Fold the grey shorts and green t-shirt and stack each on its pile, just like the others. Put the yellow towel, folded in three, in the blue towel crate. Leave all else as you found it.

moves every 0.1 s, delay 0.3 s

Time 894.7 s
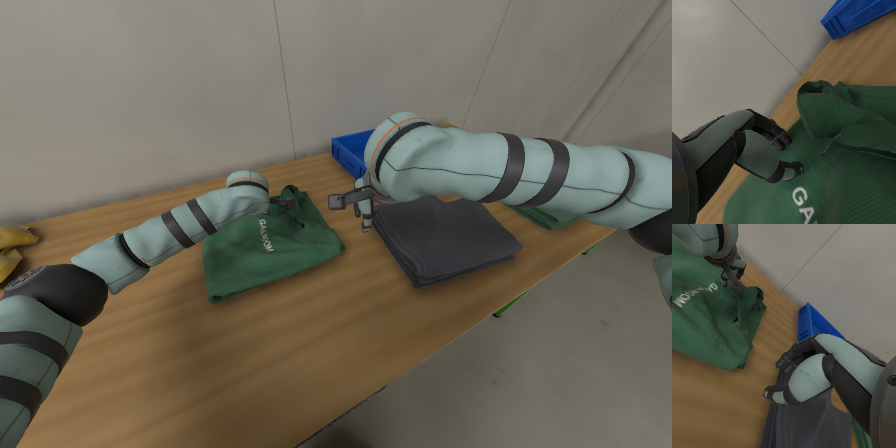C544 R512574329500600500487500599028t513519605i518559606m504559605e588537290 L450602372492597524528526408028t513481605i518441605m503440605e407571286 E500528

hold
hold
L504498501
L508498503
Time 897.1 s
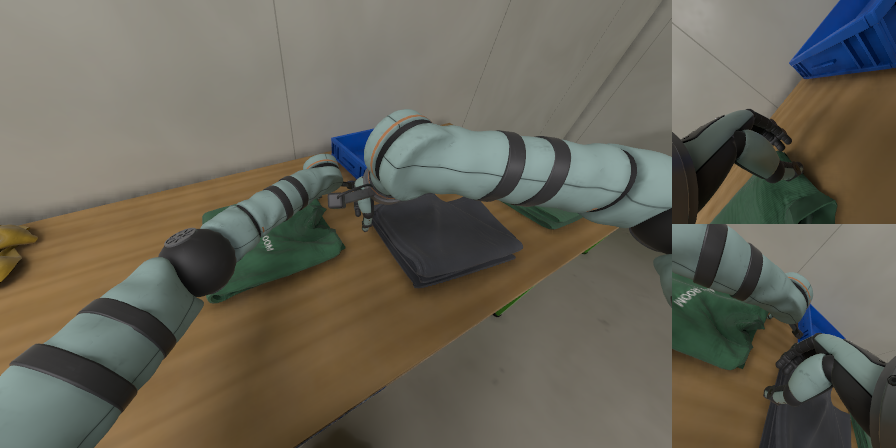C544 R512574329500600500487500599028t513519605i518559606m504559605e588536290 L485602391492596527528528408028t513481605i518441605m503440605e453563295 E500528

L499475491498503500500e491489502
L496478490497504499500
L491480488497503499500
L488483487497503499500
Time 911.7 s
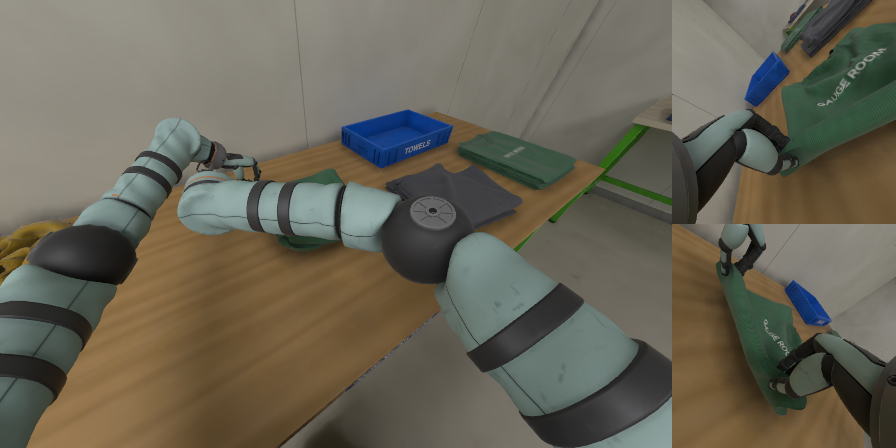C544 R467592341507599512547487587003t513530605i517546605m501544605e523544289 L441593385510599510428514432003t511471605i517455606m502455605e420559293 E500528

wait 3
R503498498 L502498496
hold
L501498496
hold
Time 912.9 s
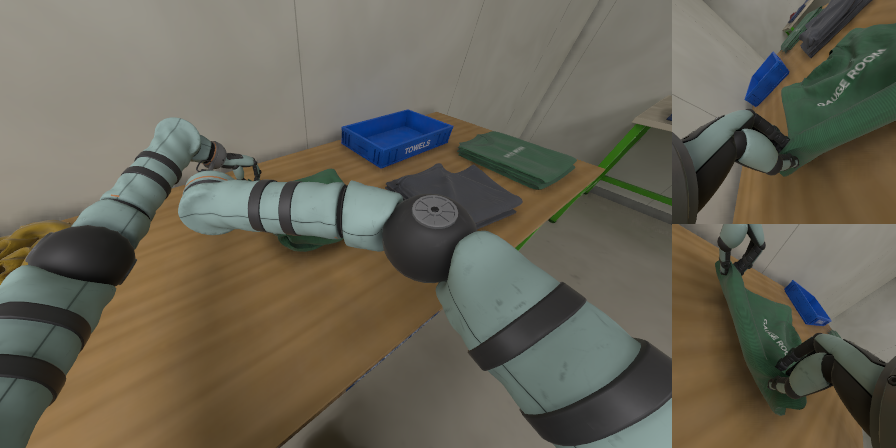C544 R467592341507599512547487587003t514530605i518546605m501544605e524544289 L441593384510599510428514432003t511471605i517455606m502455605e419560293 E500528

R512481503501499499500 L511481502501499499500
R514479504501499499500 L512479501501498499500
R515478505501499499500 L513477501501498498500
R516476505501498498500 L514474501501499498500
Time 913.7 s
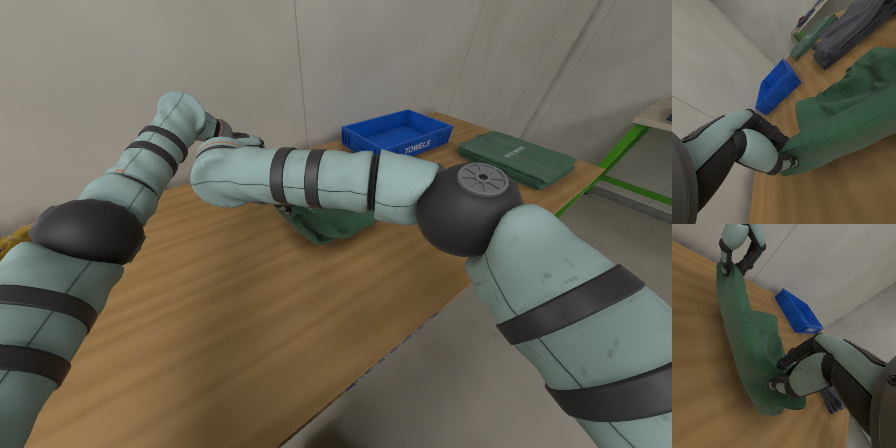C544 R476579345509598515543483589003t514530605i518546605m501544605e533536292 L449579388513598512431518430003t511471605i517455606m502455605e427549296 E500528

R522468503503494496500 L514468496503493496500
R523468502503494497500 L516468495503494496500
R524468502503494496500 L516468494504494496500
R524469501503494496500 L514469492504494496500e492495498
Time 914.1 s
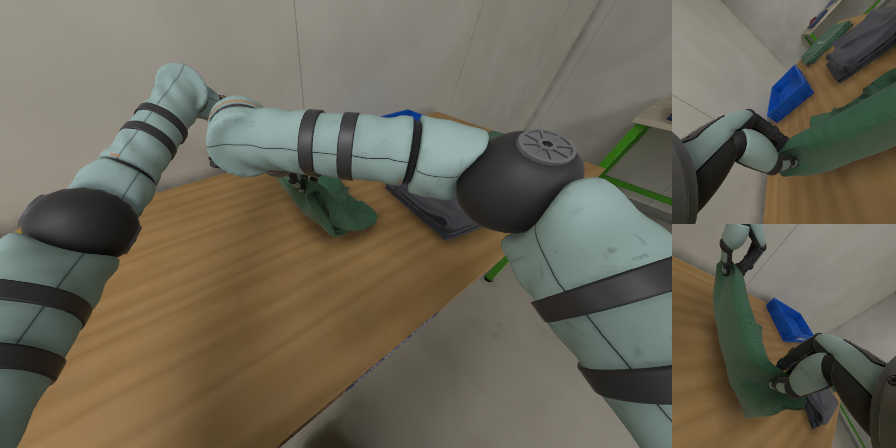C544 R485566348513598518537478590003t514530605i518546605m501544605e542529293 L455566389515597516437522426003t511471605i517455606m502455605e427547296 E500528

R523470501503494496500 L512470490503493496500
R522471500504492496500 L510471488503492496500
R522472499504491497500 L509472486504492496500
R523473499503490497500 L510473484504490497500
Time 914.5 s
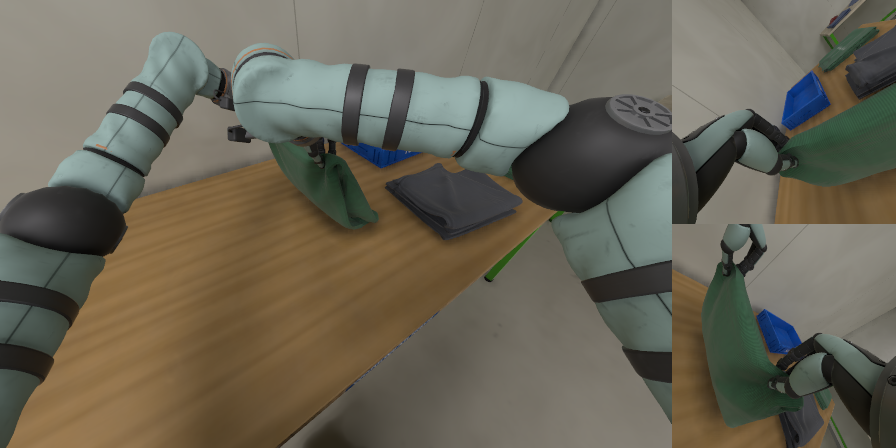C545 R495552349516596524526472592002t514530605i518546606m501544605e553523293 L462552388519595523446530422003t511471605i517455606m502454605e422545295 E500528

R523473499503489498500 L510474482503489497500
R523474498504488498500 L509474480503488497500
R523476497504488497500 L509475479504488498500
R522477497503488497500 L510476478504488498500
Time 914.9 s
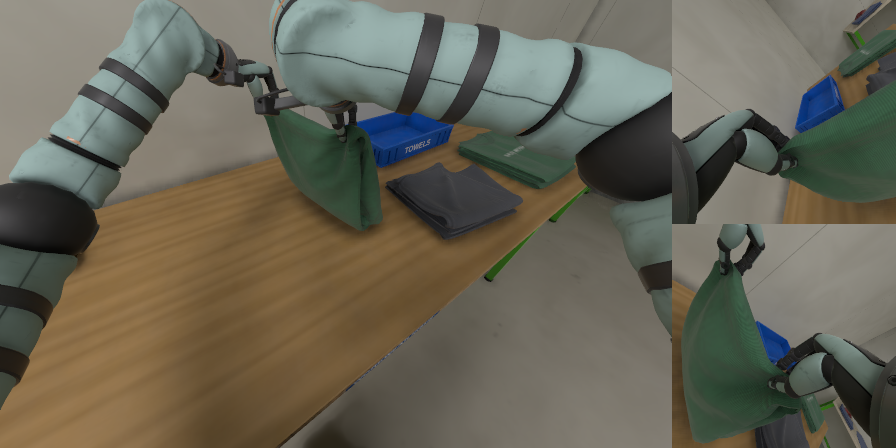C545 R505540350517593532512466593002t515530605i519546606m501544605e565520291 L466540382521593531459537417003t510470605i517455606m502454605e417543293 E500528

R520478497503488498500 L509478478503488497500
R518480496504488498500 L509480478503488498500
R515481496504488498500 L509481477503488498500
R513483496503488499500i497479490 L508482476502488498500
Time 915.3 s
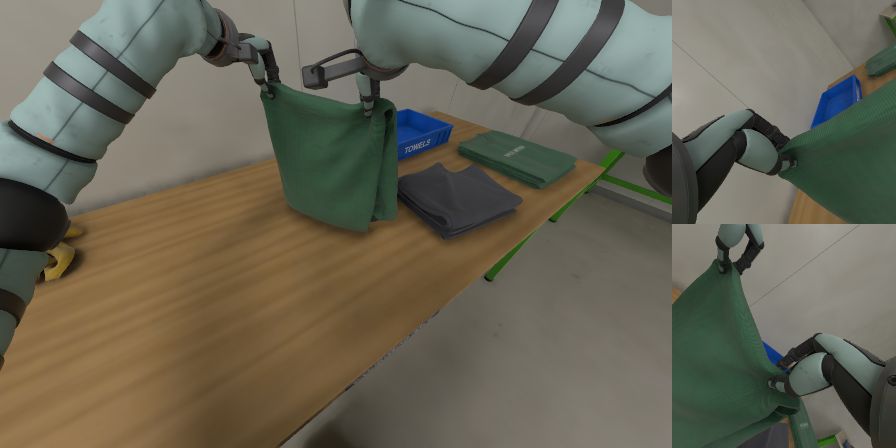C545 R514530350514591540493461592002t515530605i519546606m501543605e578520289 L470530374517590540476543413003t510470605i517455606m502454606e413539291 E500528

R512484496502488500500e518503493 L507484477502488499500
R510486496502489500500 L506485477502488500500
R509487496502489499500 L505487477502489500500
R507490497502490499500m503491495 L503490479502490499500
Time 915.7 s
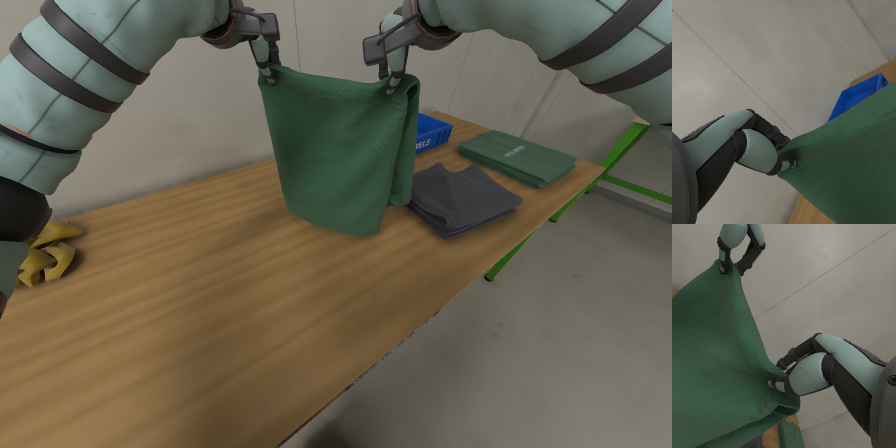C545 R521522349508588547475456586002t516531605i519547606m501543605e588521285 L473522365512588547494547412003t509470605i517456606m502454606e413534290 E500528

R505490497502491500500 L502491481501491499500
R504492497501492500500 L502492483501492500500
R504493497501493500500 L502492483501493500500
R503493497502494500500 L501494485501494500500
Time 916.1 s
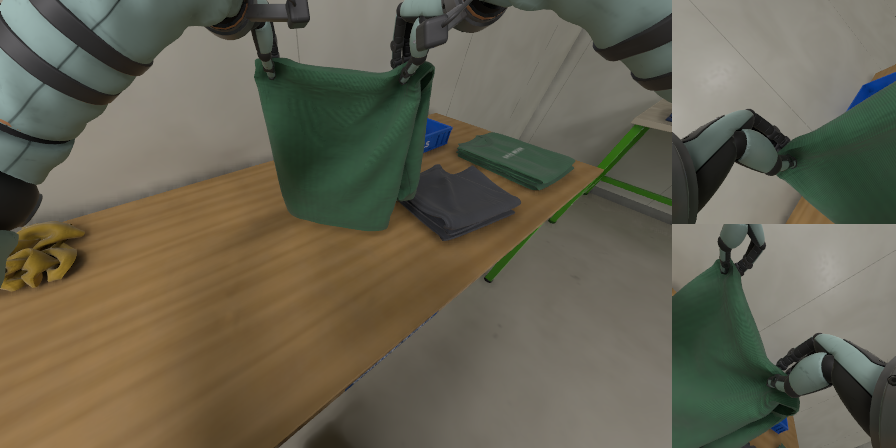C544 R524518349500587550461454580002t516531605i519547606m503543605e595524283 L475517356504586551510551414003t508470605i517456606m502453606e415529290 E500528

R502495497501494500500 L500494487501495500500
R500497498 L500496492500497500500
hold
hold
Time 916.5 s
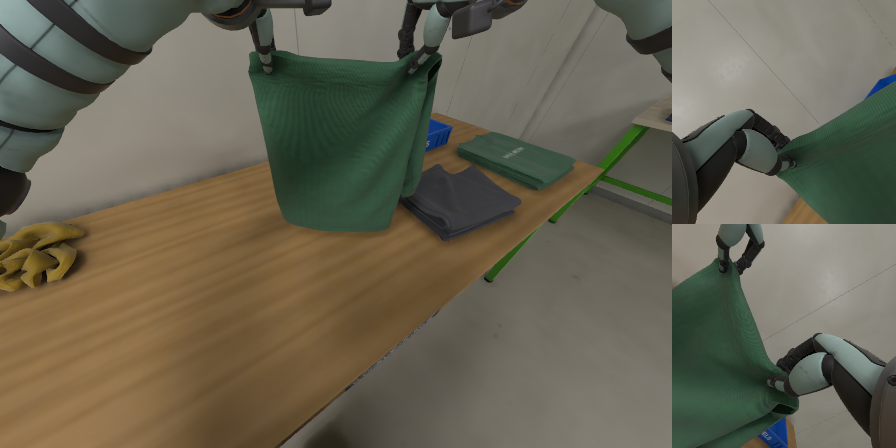C544 R526515348495586551453453575002t517531605i519546606m506543605e598525281 L475515350499585553518552417003t508470604i517456606m502453606e416525289 E500528

R499498498501500500500
hold
hold
hold
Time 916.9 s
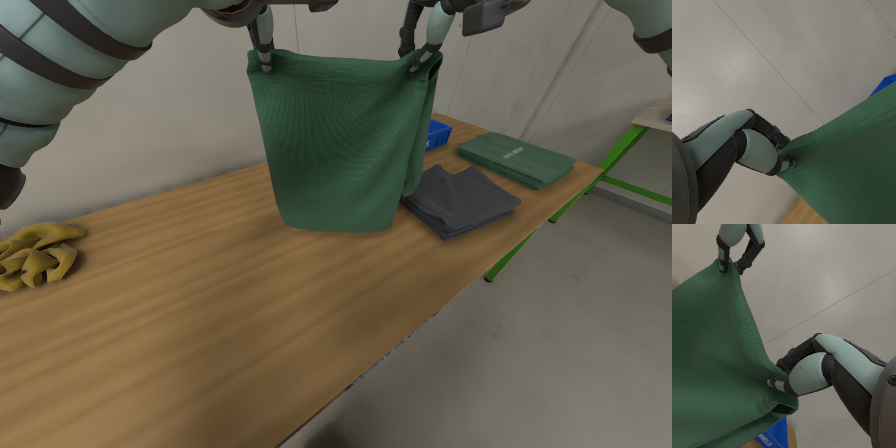C544 R526514348493586551450453572002t517531605i519546606m506543605e598526281 L476514348497585553521552417003t508470604i517456606m502453606e417524289 E500528

hold
L499499499
R498498499 L498499500
hold
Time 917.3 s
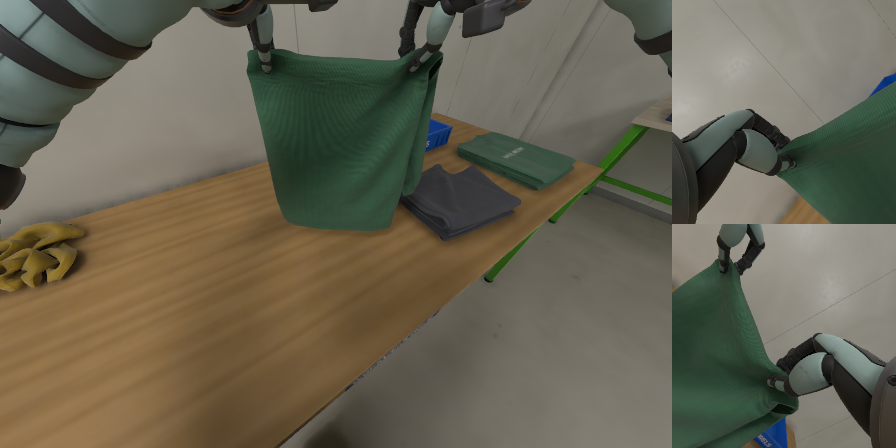C544 R526514348493585552450452572002t517531605i519546606m506543605e599526281 L476514348497585553521552417003t508470604i517456606m502453606e417524289 E500528

hold
hold
hold
hold
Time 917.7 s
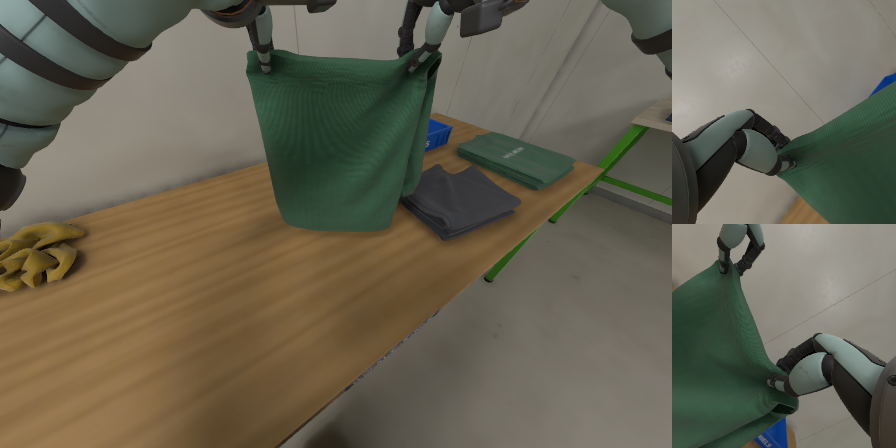C544 R526514348493585552450452572002t517531605i519546606m506543605e598526281 L475515348497585553521552417003t508470604i517456606m502453606e417524289 E500528

hold
hold
hold
hold
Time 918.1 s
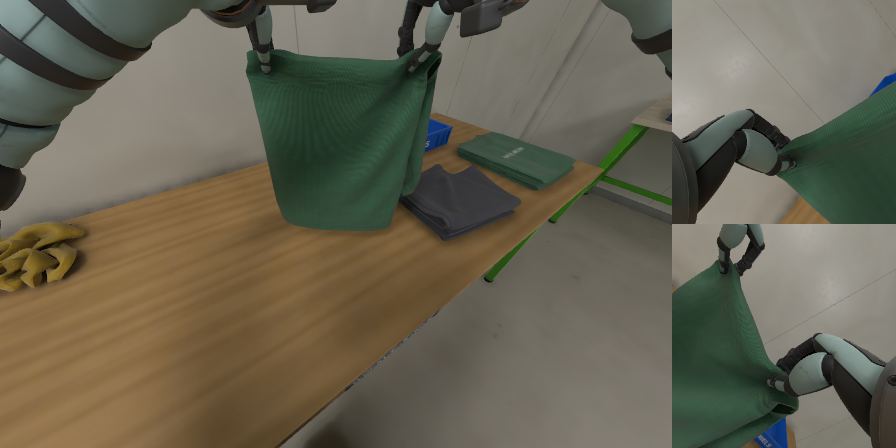C544 R526514348493585552450452572002t517531605i519546606m506543605e598526281 L475515348497585553521552417003t508470604i517456606m502453606e417524289 E500528

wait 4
R499493497 L500493497
R499484495e497490498 L500484495501500500500e501487495
R500475495501500500500e496481495 L499475494e501477491
R500471495e496477494 L499471494e503476491
R500476497e494480496 L500475497e504481494
R500481501e493485498 L500481501e505486496
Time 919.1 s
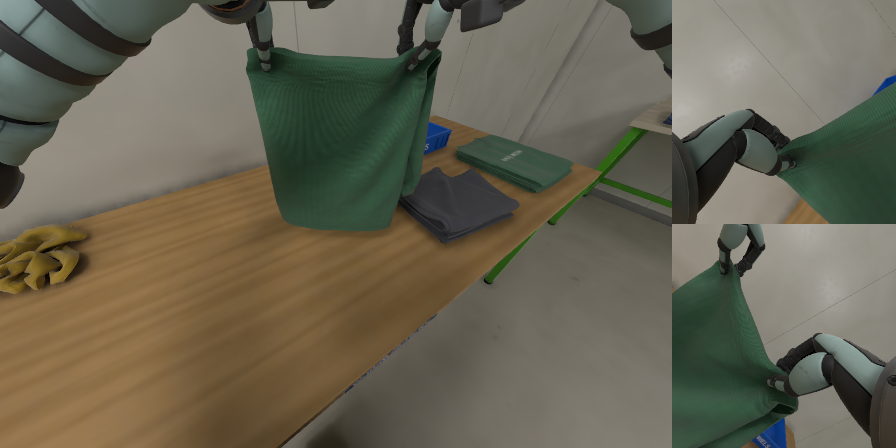C543 R526513349493585552450452572002t517531605i519546606m506543605e598527282 L475513349497584553521553418003t508470604i517456606m502453606e417525289 E500528

R500488504e495488498 L499488504e504491498
R499495504499500500500e496492499 L499495504e503497499
R499500501e497500501 L500500501e503504502
R500499499 L500500498500500500500
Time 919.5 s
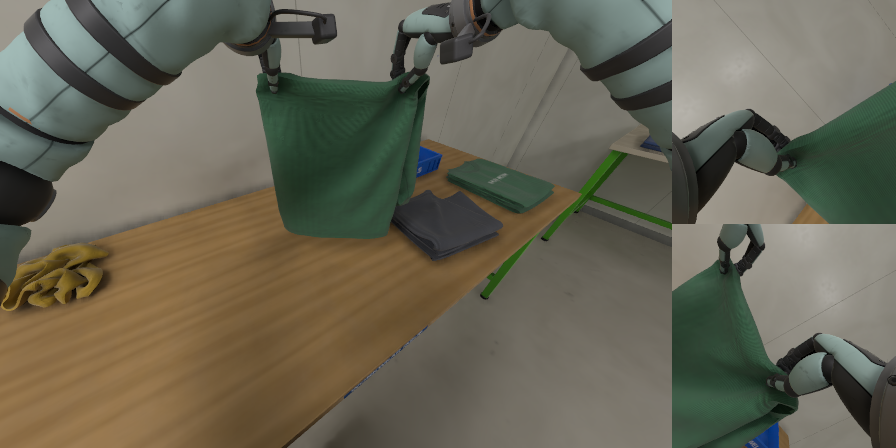C540 R526515356493585552450452572002t517531605i519546606m506543605e596529287 L475515356497584554521553418003t508470604i517456606m502453606e418526294 E500528

hold
hold
hold
hold
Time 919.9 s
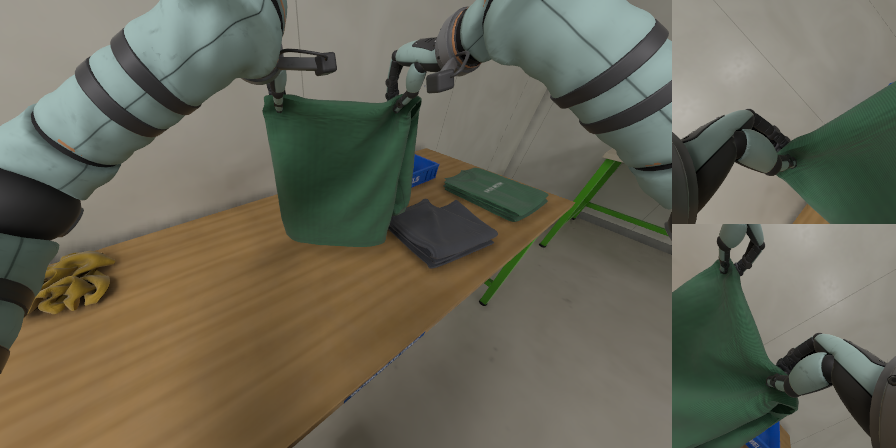C539 R526521360493586551450452572002t517531605i519546606m506543605e595532290 L475521360497585553521552417003t508470604i517456606m502453606e419531296 E500528

hold
B500497501
B501493502
B502489503
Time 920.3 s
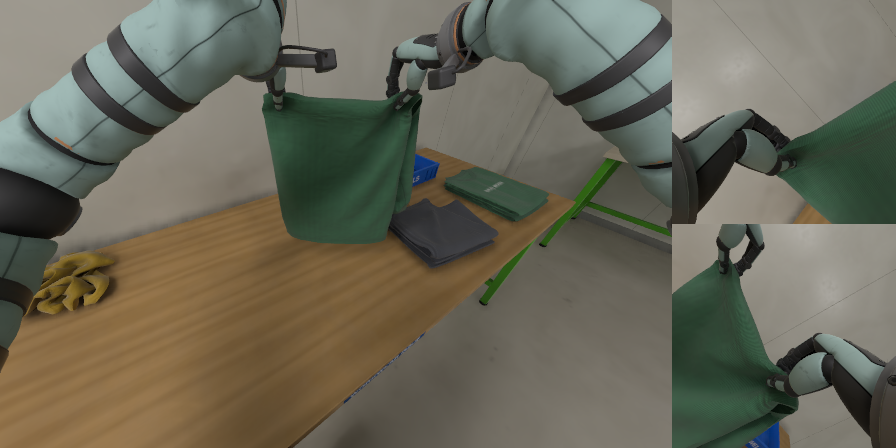C539 R526520360493585551450452572002t517531605i519546606m506543605e595532289 L475520360497585553521552417003t508470604i517456606m502453606e419531296 E500528

B503485504
B504481505
B504478506
B505474508
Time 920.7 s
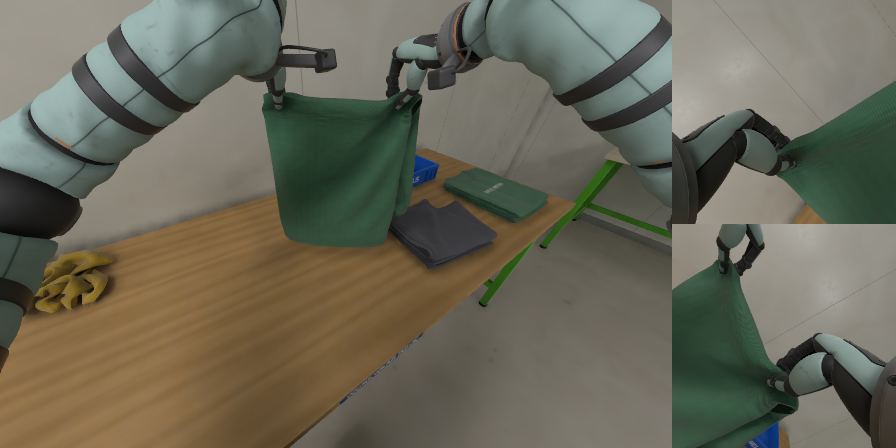C539 R526520360493585552450452572002t517531605i519546606m506543605e595532289 L475520360498585553521552417003t508470604i517456606m502453606e419531296 E500528

B506470509
B506467509
L502498499 B507464510
B508460512
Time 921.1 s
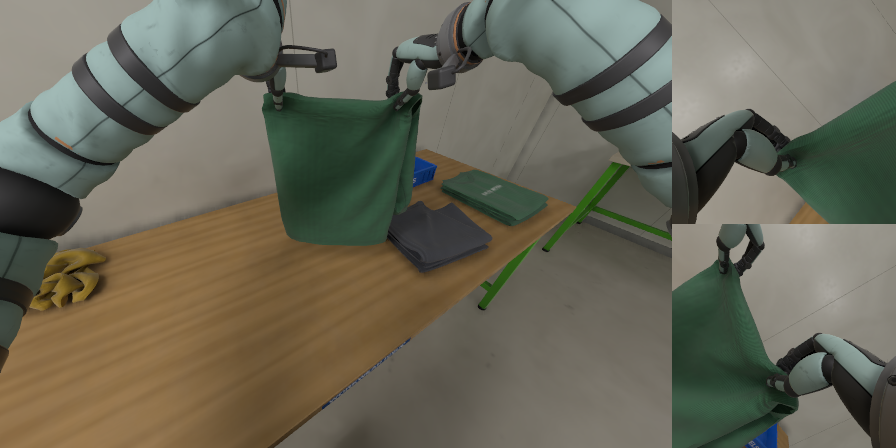C539 R526520360493585552450452572001t517531605i519546606m506543605e595532289 L475520360498585553521552417003t508470604i517456606m502453606e418531296 E500528

B509456513
B509453513
B510451514
B510448515
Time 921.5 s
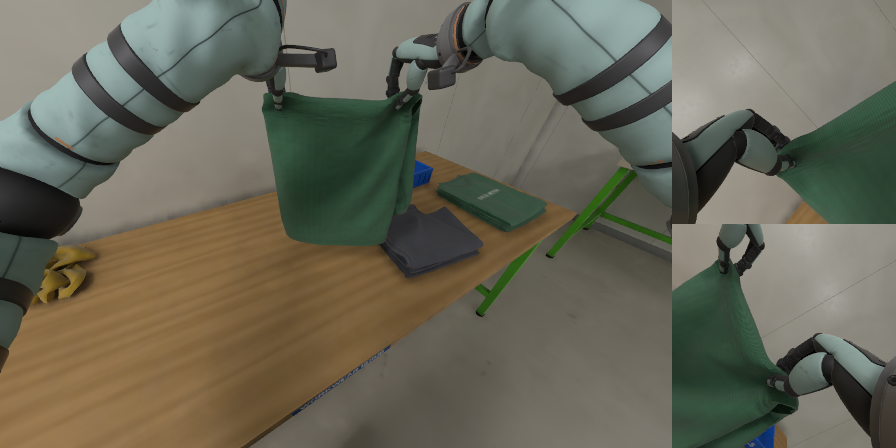C539 R526520360493585552450452572001t518531605i519546606m506543605e594532288 L475520360498585553521552417003t508470604i517456606m502453606e417531296 E500528

B511445515
B511443516
B512441517
B513438518
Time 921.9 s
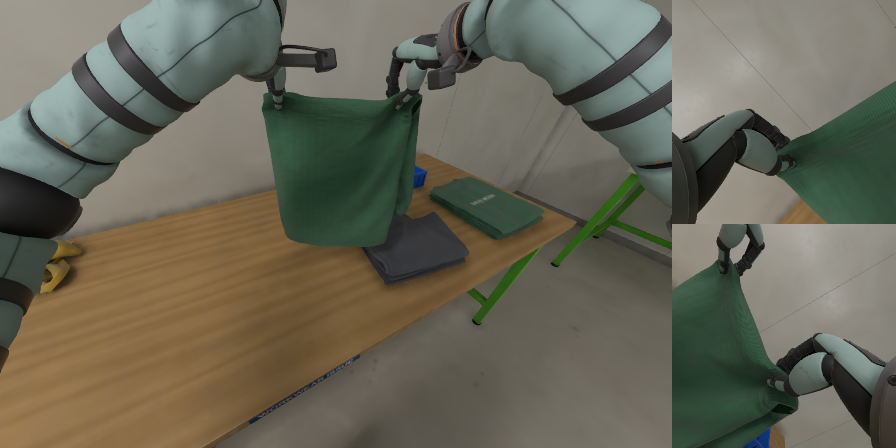C539 R526520360493585551450452572001t518531605i519546606m506543605e593532288 L475520360497585553521552417003t508470604i517456606m502453606e417531296 E500528

B513436518
B513434519
B513433519
B514432519
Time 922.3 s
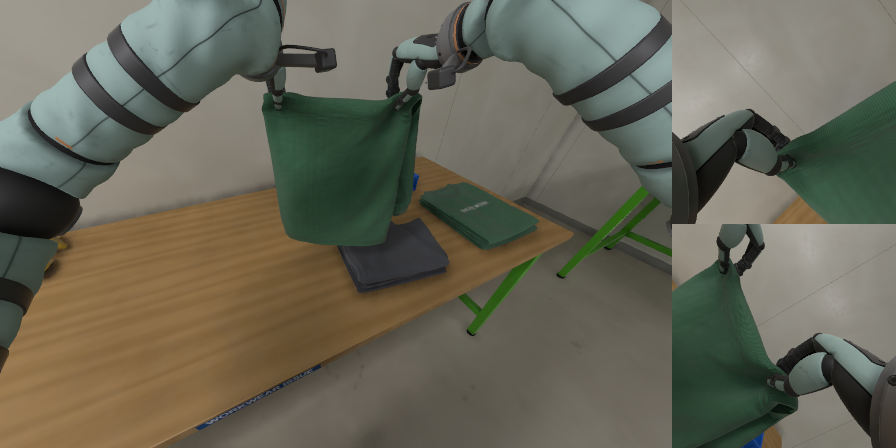C539 R526520360493585552450452572001t518531605i519546606m506543605e596532290 L475520360497585553521552418003t508470604i517456605m502453606e419531296 E500528

B514430520
B514429520
B515429520
B515428521
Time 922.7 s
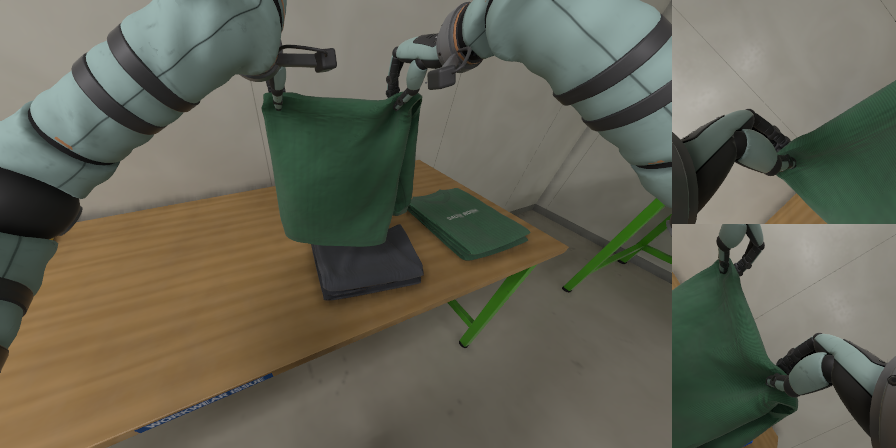C539 R526520360493585552450452572001t518531605i519546606m506543605e592532288 L475520360497585553521553418003t508470604i517456605m502453606e416531296 E500528

B515428521
B515428521
B514428520
B514428520
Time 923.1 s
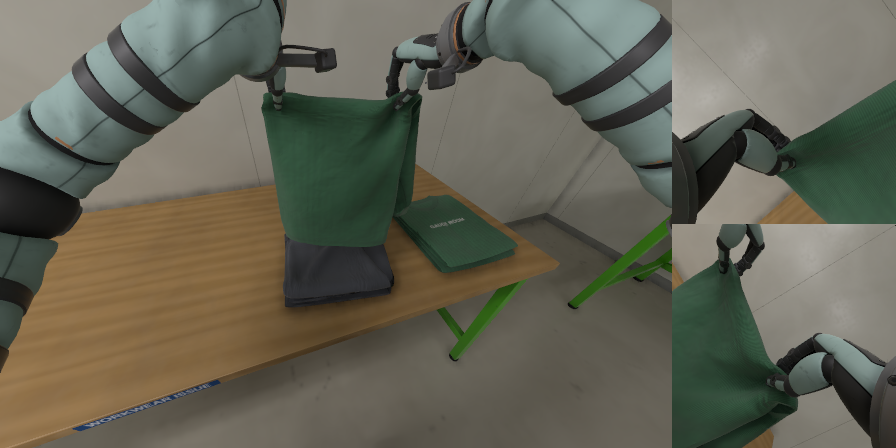C539 R526520360493585551450452572001t518531605i519546606m506543605e592532288 L475520360497585553521552417003t507470604i517456605m502453606e416531296 E500528

B515428520
B515429520
B514431520
B514432520
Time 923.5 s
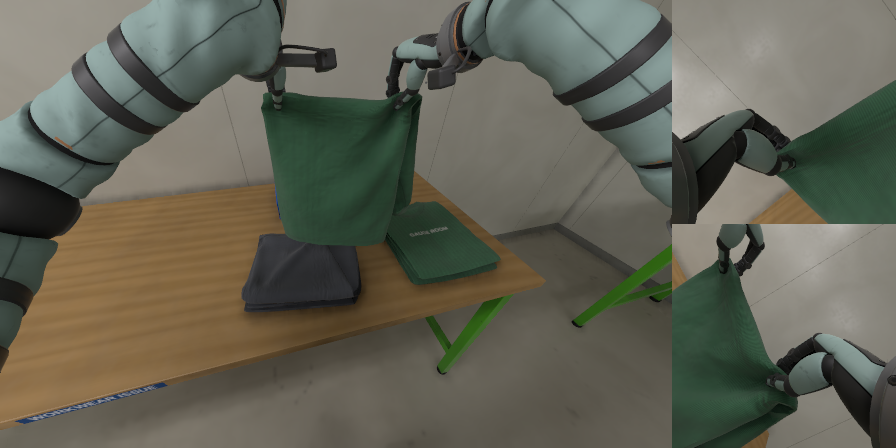C539 R526520360493585552450452572001t518531605i519546606m506543605e592532288 L475520360497585553521553418002t507470604i517456605m502453606e416531296 E500528

B514433519
L498498498 B513434519
B513436519
B513438518
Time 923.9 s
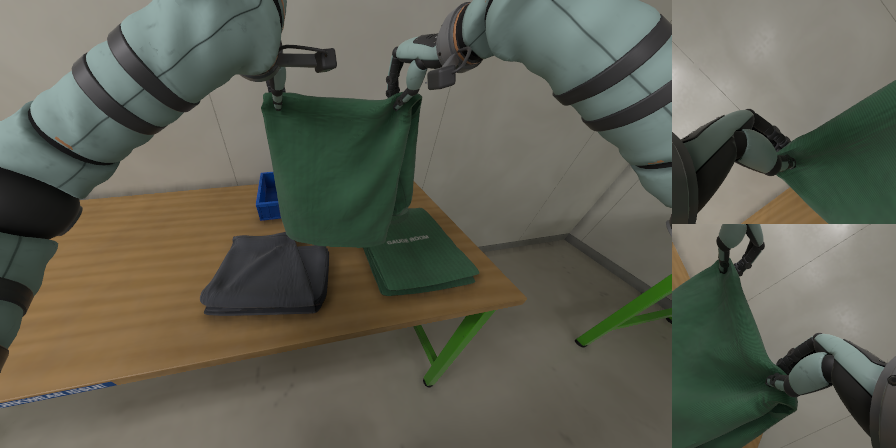C539 R526520360493585551450452572001t518531605i519546606m506543605e592532288 L475520360497585553521552417002t507470604i517457605m502453606e416531296 E500528

B512440517
B511442516
B511445516
B510448515
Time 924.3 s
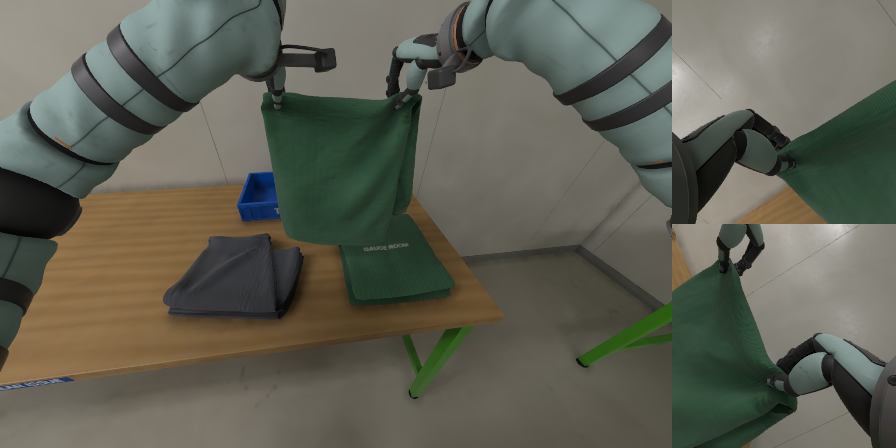C539 R526520360493585552450452572001t518531605i519546606m506543605e592532288 L475520360497585553521553418002t507470604i517457605m502453606e416531296 E500528

B510450514
B509453513
B508456512
B508460512
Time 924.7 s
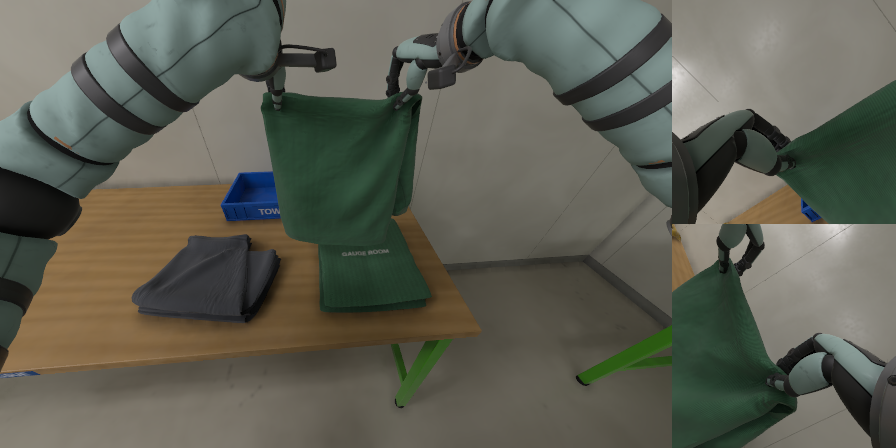C539 R526520360493585551450452572001t518531605i519546606m506543605e593532288 L475520360497585553521552417002t507470604i517457605m502453606e416531296 E500528

B508463511
B507466510
B506470508
B505474507
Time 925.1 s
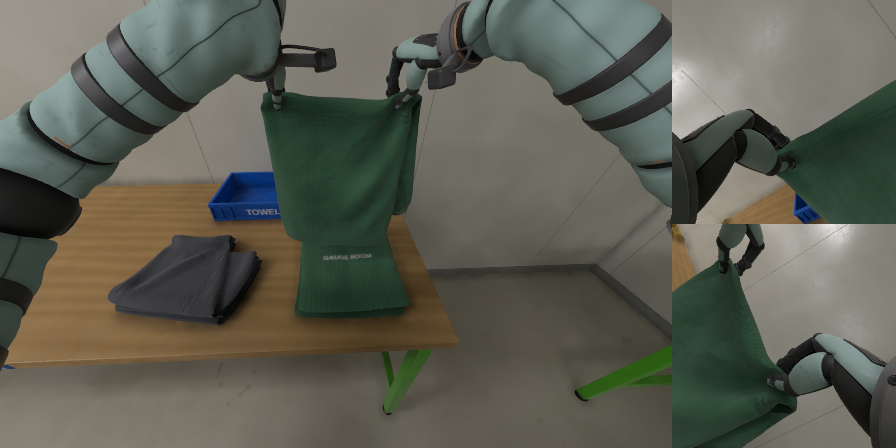C539 R526520360493585552450452572001t518531605i519546606m506543605e593532288 L475520360497585553521553418002t507470604i517457605m502453606e416531296 E500528

B504477507
B503481506
B503485504
B502489503
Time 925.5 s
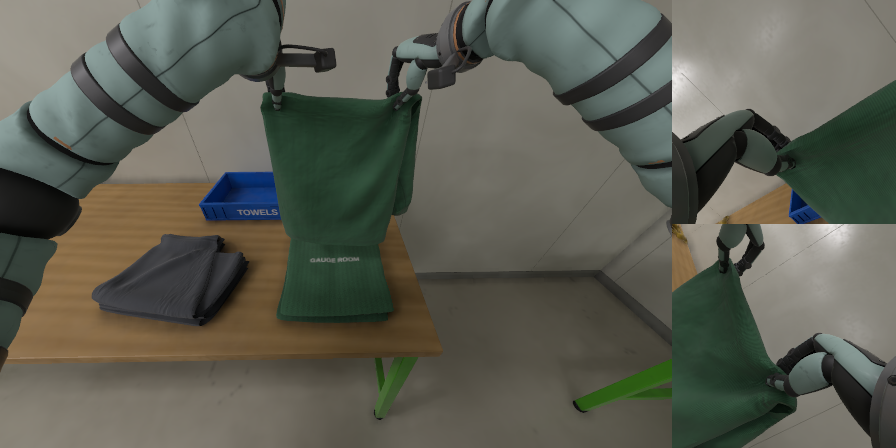C539 R526520360493585551450452572001t518531605i519546606m506543605e594532289 L475520360497585553521552417002t507470604i517457605m502453606e417531296 E500528

B501492502
hold
hold
hold
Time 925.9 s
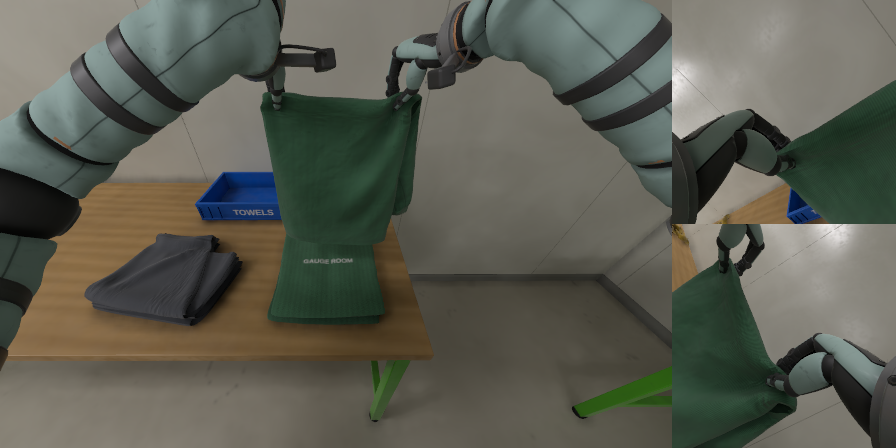C539 R526520360493585551450452572001t518531605i519546606m506543605e594532289 L475520360497585553521552417002t507470604i517457605m502453606e418531296 E500528

hold
hold
hold
hold
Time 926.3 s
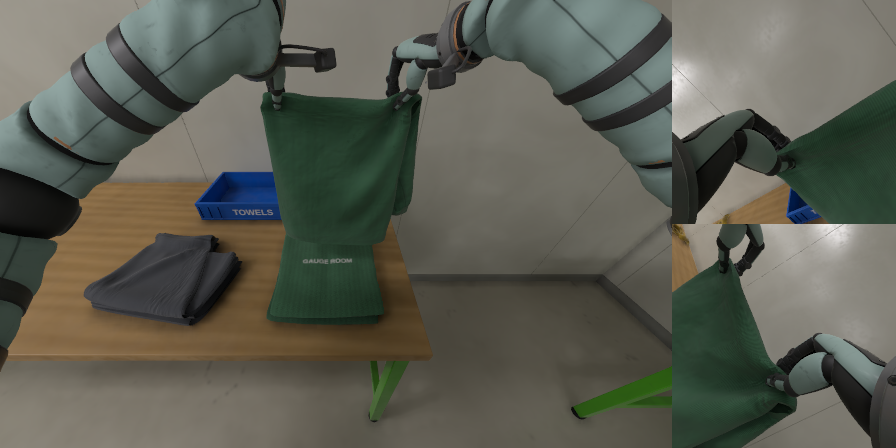C539 R526520360493585552450452572001t518531605i519546606m506543605e596532289 L475520360497585553521552418002t507470604i517457605m502453606e419531296 E500528

hold
hold
hold
hold
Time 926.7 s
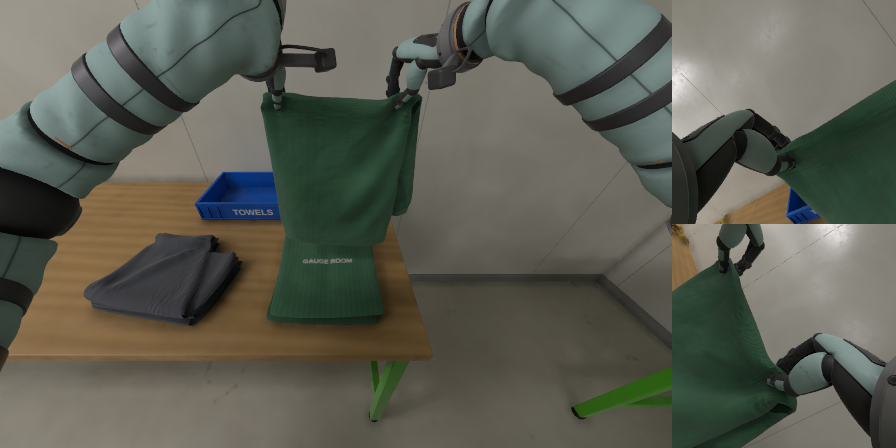C539 R526520360493585551450452572001t518531605i519546606m506543605e595532289 L475520360497585553521552417002t507470604i517457605m502453606e419531296 E500528

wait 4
R498498504 L498498503
R497499509 L497499509
R496499513 L496499512
R496499515 L496499514
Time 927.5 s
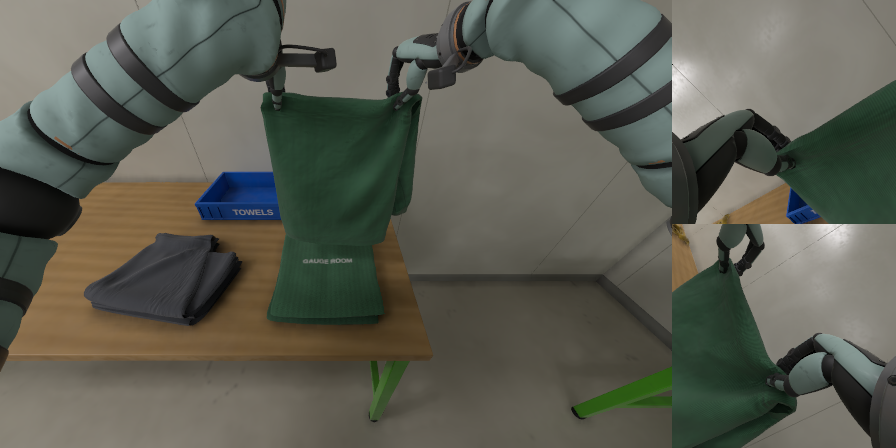C539 R526520360493585552450452572001t518531605i519546606m506543605e595532289 L475520360497585553521553418002t507470604i517457605m502453606e419531296 E500528

R495499516 L495499516500499500500
R495498518 L495499517
R495499520501499500500 L494499518
R495500522 L494500520
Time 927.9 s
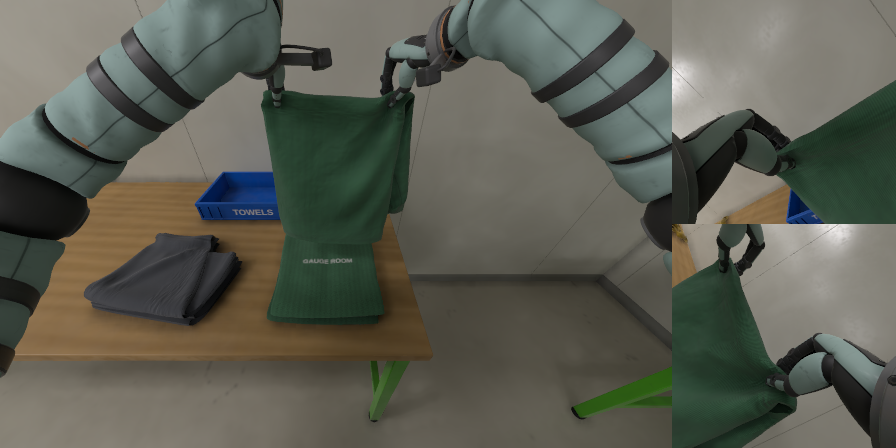C539 R524520367493586551450453572001t518531605i519546606m506543605e591532292 L474520367497585553521552417002t507470604i517457605m502453606e420532296 E500528

R495500522 L495500521501499500500
R495500522500500499500 L495500521
R495501522 L495500521
R496501521501499500500 L495501520
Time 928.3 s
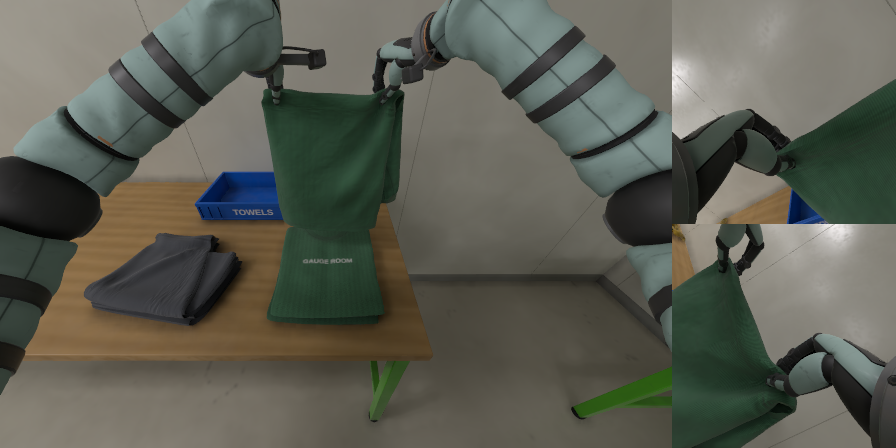C539 R522521377492586551449452572001t518531605i519546606m506543605e584533295 L471521376497585552522552417002t507470604i517457605m502453606e423532297 E500528

R496501520 L496501520500499500500
R496502520 L497502520
R497506521 L497506521
R497510522 L496510522
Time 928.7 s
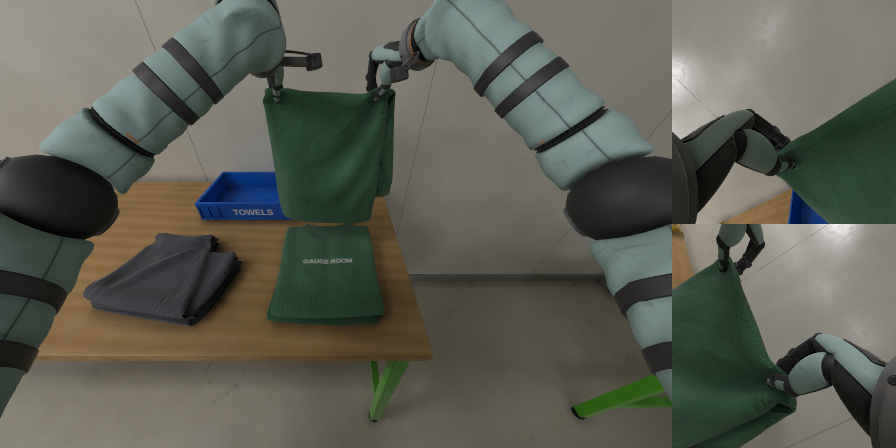C539 R520522387492586551448453571001t518531605i519546606m506542605e575532298 L469522386496585552523552418002t507470604i517457605m502453606e427532298 E500528

R497514521 L497514521
R497516518 L497517518
R498518511 L498518512
R499519504 L499519505
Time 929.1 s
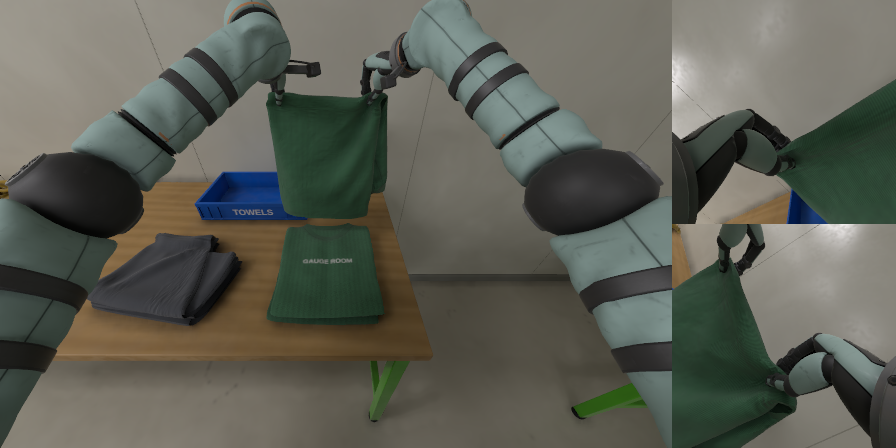C539 R518526398492586551448453571001t518531605i519546606m506542605e563531299 L468526397496585552523551417002t507470604i517457605m502453606e434532299 E500528

R501521497 L500521498
R501522492 L501522493e487513501
R501521488 L500520489e485513501
R501517485 L500517486e485514500
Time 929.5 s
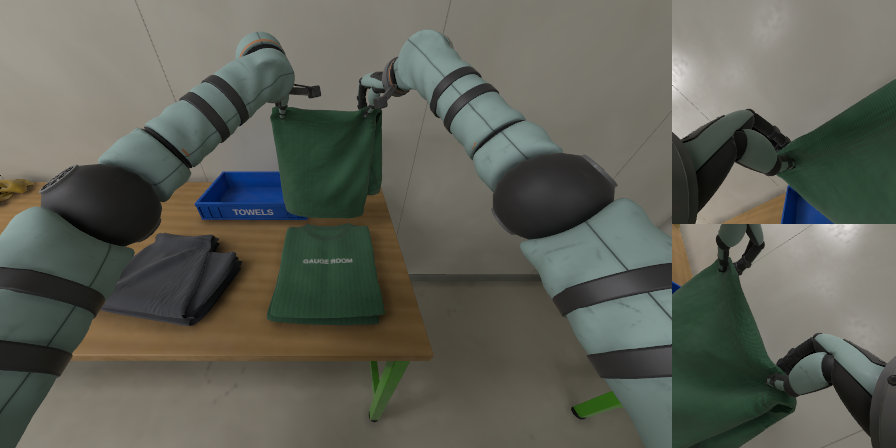C539 R518535404492586551448453571001t518531605i519546606m506542605e555532299 L467535402496585552523552418002t507470604i517457605m502453606e437535300 E500528

R500514482 L500513484
R500511481e520511498 L499510482
R500508481e518507497 L499508481
R500506481 L500507482
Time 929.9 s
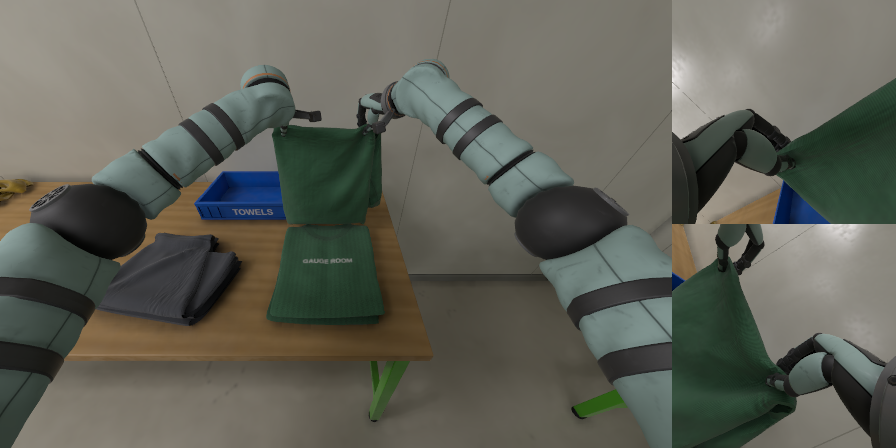C539 R518544399492585552448452571001t518531605i519546606m506543605e567542301 L467544398496585553523552418002t507470604i517457605m502453606e429541300 E500528

R500505483 L500505484
R500503486 L500503486500500500500
R500501491 L500501491
L500499496
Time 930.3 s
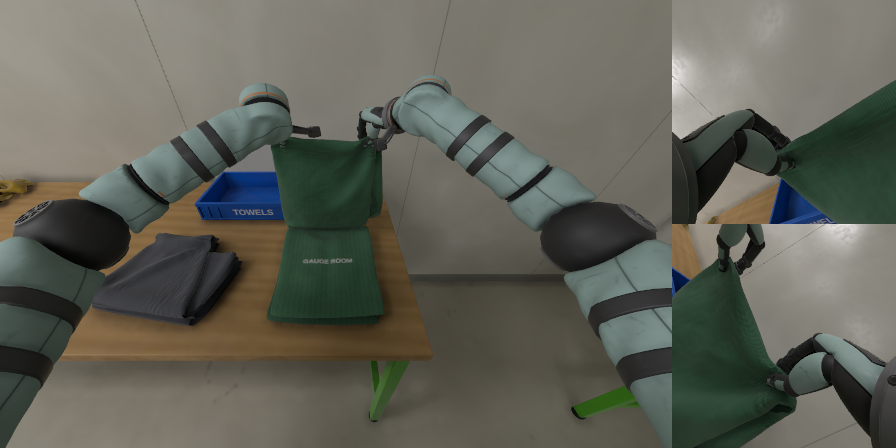C539 R518549392492585552448452571001t518531605i519546606m506542605e577547300 L467549391496585553523552418002t507470604i517457605m502453606e422546299 E500528

hold
hold
hold
hold
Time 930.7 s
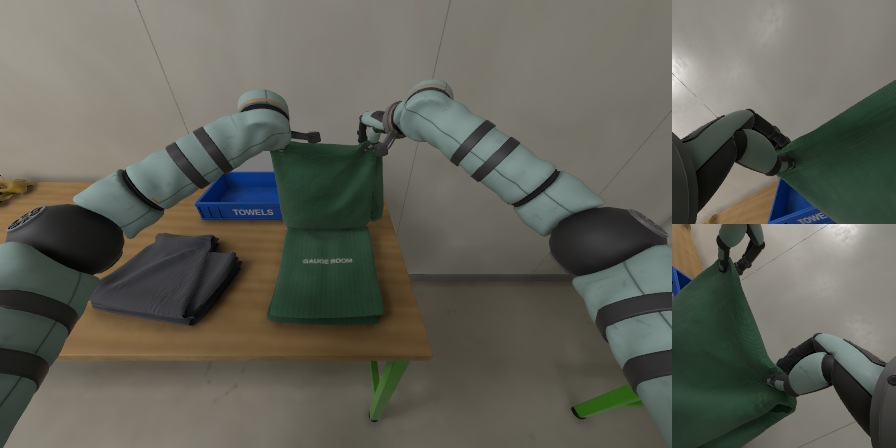C539 R518550389492585551448452571001t518531605i519546606m506542605e580548299 L467550388496585553523552418002t507470604i517457605m502453606e420547299 E500528

R501498498 L501497499
hold
hold
hold
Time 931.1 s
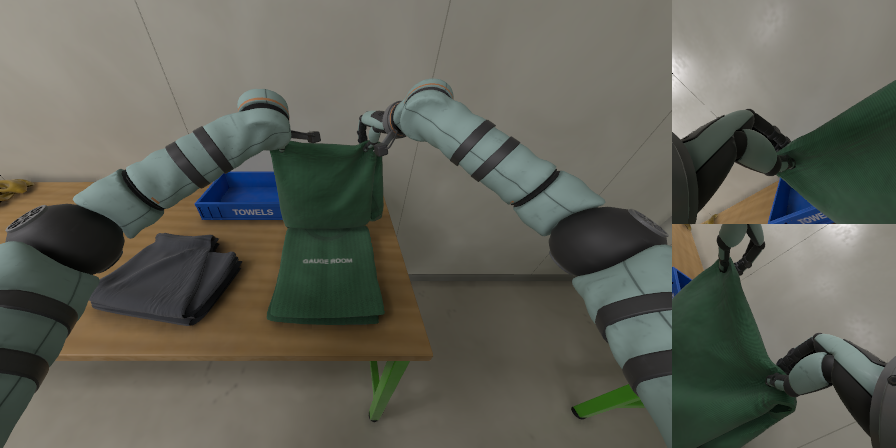C539 R518550389492585551448452571001t518531605i519546606m506542605e580548299 L467550388496585553523552418002t507470604i517457605m502453606e420547299 E500528

hold
hold
R500498497 L499499497
R500500494 L500501494
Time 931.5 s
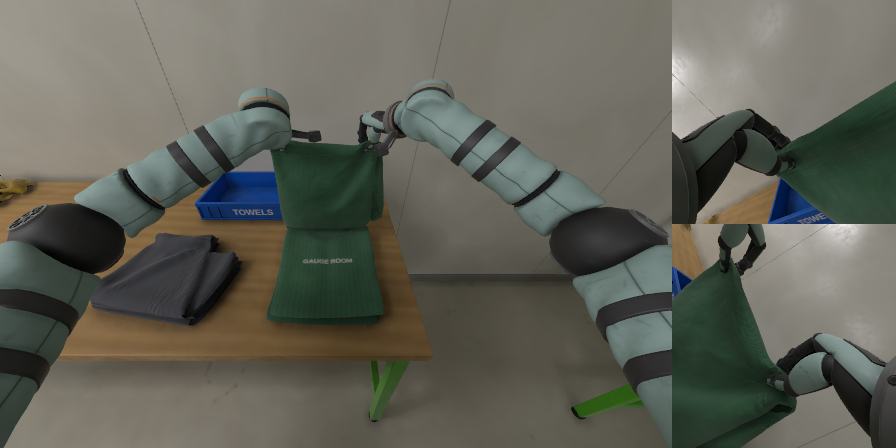C539 R518550389492585551448452571001t518531605i519546606m506542605e580548299 L468549388496585553523552418002t507470604i517457605m502453606e420547299 E500528

R500503491 L500504491
R501506489 L500506489
R500507487 L500507487
R500508485 L499509485
R500510483 L499510484
